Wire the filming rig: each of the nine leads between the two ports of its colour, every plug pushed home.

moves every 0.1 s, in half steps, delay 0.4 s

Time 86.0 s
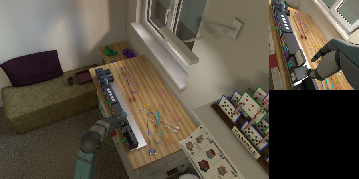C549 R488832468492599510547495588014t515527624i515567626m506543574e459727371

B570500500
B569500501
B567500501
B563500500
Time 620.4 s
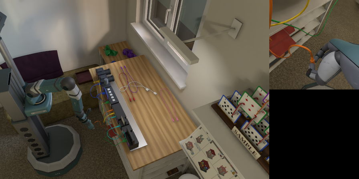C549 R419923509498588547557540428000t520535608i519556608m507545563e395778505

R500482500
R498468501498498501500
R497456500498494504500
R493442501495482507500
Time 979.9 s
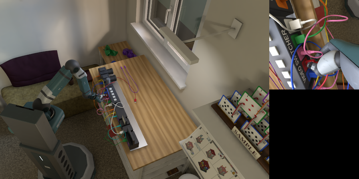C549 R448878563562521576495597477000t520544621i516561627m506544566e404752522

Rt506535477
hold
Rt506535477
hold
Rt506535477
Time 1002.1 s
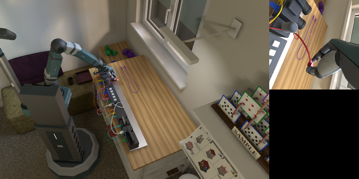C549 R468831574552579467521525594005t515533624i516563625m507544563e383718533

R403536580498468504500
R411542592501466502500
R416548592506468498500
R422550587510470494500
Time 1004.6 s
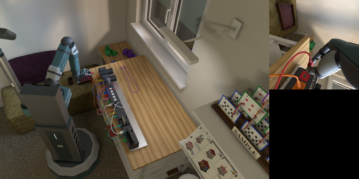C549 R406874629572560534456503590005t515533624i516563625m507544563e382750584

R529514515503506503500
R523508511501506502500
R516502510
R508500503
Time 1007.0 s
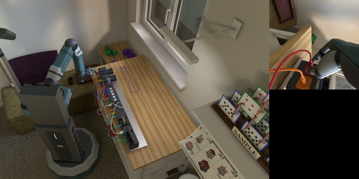C549 R418878635573562528464500593005t516533624i515563625m507544563e388755586

R502506499513494472500
R503504500507496483500
hold
hold
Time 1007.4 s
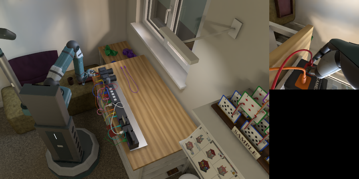C549 R418879634581546538458500591006t516533624i516563625m507544563e390763589

R504498502496500501500i502490497
R504496502491500502500
R505496503488500505500
R504496505488500505500
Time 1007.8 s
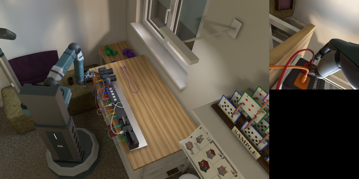C549 R418879634584533542455500589006t516533624i515563625m507544563e391769592

R503496503493500504500
hold
hold
hold
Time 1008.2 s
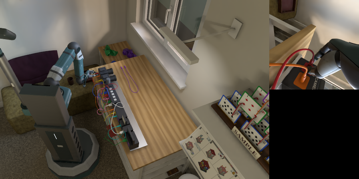C549 R418879634584536541455503589006t516533624i516563625m507544563e390766591

Rt500514496i502486495
Rt501526490i504474489m499500501
Rt504539480i507462479
Rt504540479i507462478
Rm500501500
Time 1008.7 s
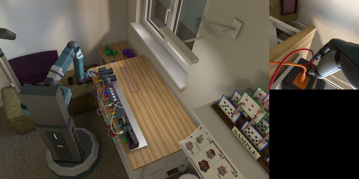C549 R418879634583540539455507589006t516533624i516563625m507544563e390763590

Rm500501499
hold
R505500503
R508500503
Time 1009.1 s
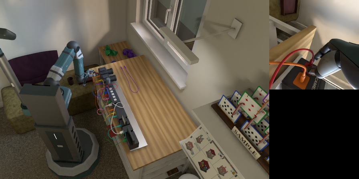C549 R418879634583540539455507589004t516534624i516561625m506544564e390763590

R510500505
R510500505500502500500
R512500505
R514500507
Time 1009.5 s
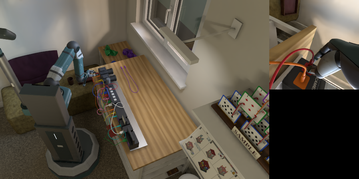C549 R418879634583540539455507589005t516534624i516562625m506545563e390764590

hold
hold
hold
R512500508
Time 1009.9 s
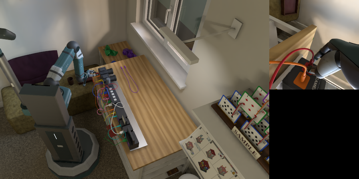C549 R419879634583540539455507589004t516534624i516562625m506545563e390763590

R514502509
R516502510
R518500511502502499500t504540478i507463479
R519500513
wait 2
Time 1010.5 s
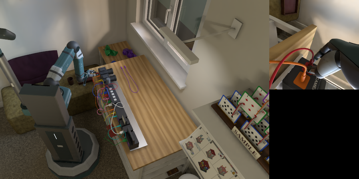C549 R419879635583540539455507589004t517534624i516562625m506545563e390764590

hold
R512502508
Rt502530486i505470486
R511502506t500511497i501489497
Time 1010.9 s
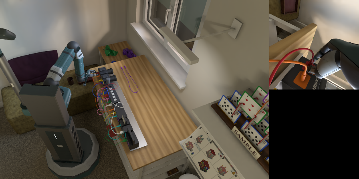C549 R420879635583540538456507589004t517535624i516562625m506545563e390764590

R508502506t500499500i500501500
R505500506t500496500i500503500
R500498506500498500500
R490494501
R483488496497498503500i500499500
R479478494494498505500i500497500
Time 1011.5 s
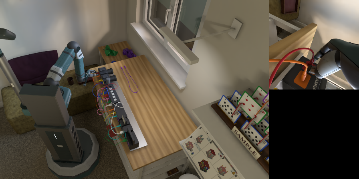C549 R420879635583540538456507589006t517534624i516564625m506545563e390764590

R478466493491498508500
R478446493489502518500t499497500i500499500m500500502
R482430492488508526500i500501500m500497504
R495424497491516532500t498497500i499502500m500497506
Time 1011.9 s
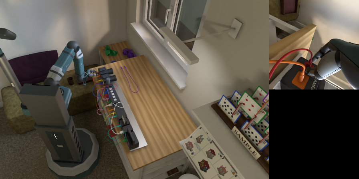C549 R419878635583540539455507589011t517530624i516566625m506545563e389762589

R510428502495522537500m500500505
R526438509499530541500m500500504
R542446514504536541500
R551452516507540542500m500500502
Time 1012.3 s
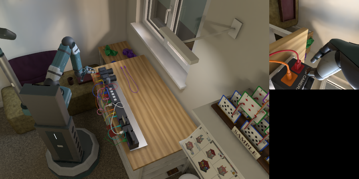C549 R414867634577554534455508589011t517529624i516564625m506545564e384746581

R554454516509542540500m500500502
R556456515510542539500m500500502
R559460515510542536500m500500502
R571474517509542535500m500500502
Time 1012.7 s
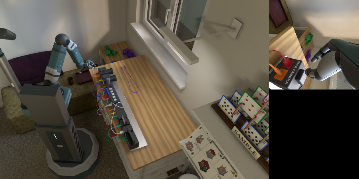C549 R418854635564574519474498596012t515528624i515566625m506543570e380732567

R582488518511544533500
R591502519511544530500m500501502
R594512516511544530500
R588514516514546531500
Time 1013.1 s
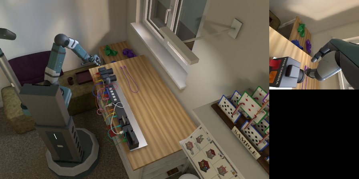C549 R429845638543590508507488599012t515527624i515566625m506543572e382728561

R580512512514546531500
R576512511514546531500
R576512511515546529500
R577514509514544528500
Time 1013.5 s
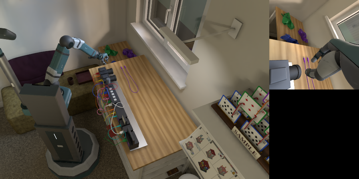C549 R447845642522598504542487590012t515527624i515566625m506543574e390733563

R579516511511542525500
R580522512510534518500
R577526512508526512500
R560522508505518509500
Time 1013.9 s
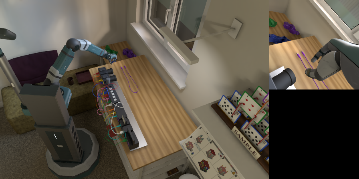C549 R463848645500599510573493568012t515527624i515566625m506543574e399742567

R541514504503510503500
R520506501503504500500
R506502500
hold
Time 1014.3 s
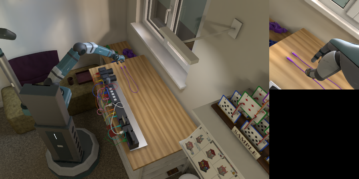C549 R479853648489598519588501547012t515527624i515566625m506543574e409753570

hold
Rt500499501i500502501
Rt499491502i499512502
Rt499477503i499525502
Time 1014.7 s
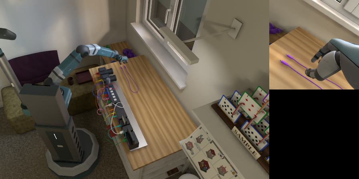C549 R484855649488597521591502542012t515527624i515566625m506543574e412758571

Rt500467500i500533499
Rt501469497i501528496
hold
hold
hold
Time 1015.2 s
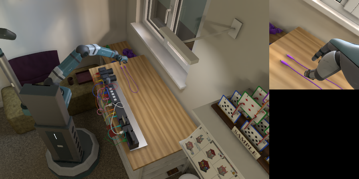C549 R484855649488597521591502542027t514518626i514578627m506544574e412758571

hold
hold
hold
hold
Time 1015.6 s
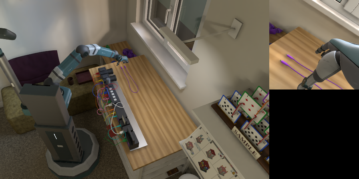C549 R484855649488597521590502543071t515489623i515605624m506544574e412758571

B507500500
B521500500
B536500501
B542500502
B537500502
B523500501
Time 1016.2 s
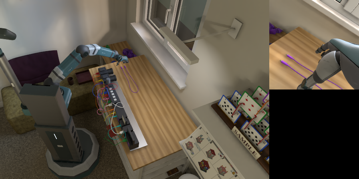C549 R485854649488597521591502542072t515488623i515606623m506544574e412758572

hold
hold
hold
hold
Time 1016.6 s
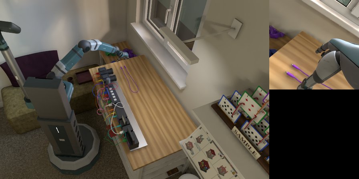C549 R485855666488597521591502542072t515488623i515606623m506544574e413758587

hold
hold
hold
hold
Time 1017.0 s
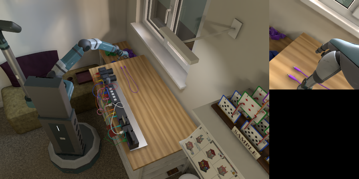C549 R485855668488597521590502543072t515488623i515606623m506544574e412758589

hold
hold
hold
hold
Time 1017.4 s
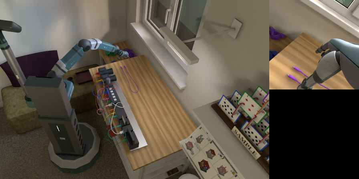C549 R485855668488597521591502542072t515488623i515606623m506544574e413758589

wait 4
R501516502t500515501i500483500
R505536503t500516500i500482498
R511562506t500515498i500484495
R514584509500500500500t500510493i501486484
R514594509t500512486i501488486
R514590509t500510485i501490489
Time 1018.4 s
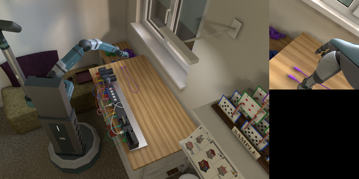C549 R486857668488597521591502542060t516495624i515596625m506544574e413759590

R511568506t501511489i501491497
R507546502t501511494i500494499
R504522499t501510498i500495500
Rt500503499i500496500
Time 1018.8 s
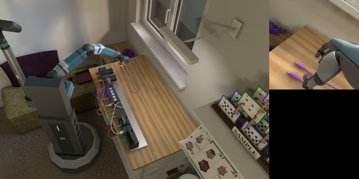C549 R488873670487597521591503542036t516510618i516578611m506544574e417772593

hold
R500500500t500499500
Rt500502500
R498500501t501503500
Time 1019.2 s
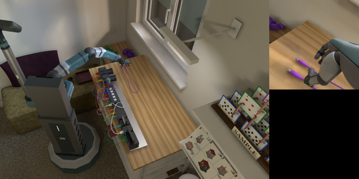C549 R490884670488597521591502542017t517524606i517569608m506544574e419781595

R499506508t500501500i500498499
R499516517500498500500t500502500i500501500
R497528527500496500500t500501500i500501500
R497534532500496500500i500501500
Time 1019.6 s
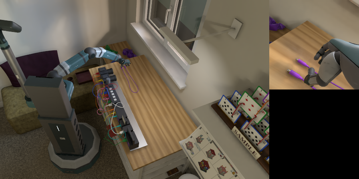C549 R490884670488597521591502542016t517524606i517567608m506544574e419782595

R499536523
R499530511
R500522503
R500516500
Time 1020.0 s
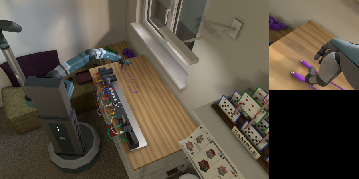C549 R489888675487597520590502544014t517527606i517567608m506544574e419787596

hold
hold
hold
hold
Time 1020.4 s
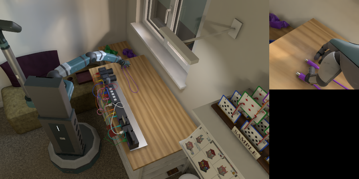C549 R489893677487597521590502545014t517527606i517567607m506544574e419795598

Rt500505500i500495500
hold
hold
Ri501495500
Ri501495500
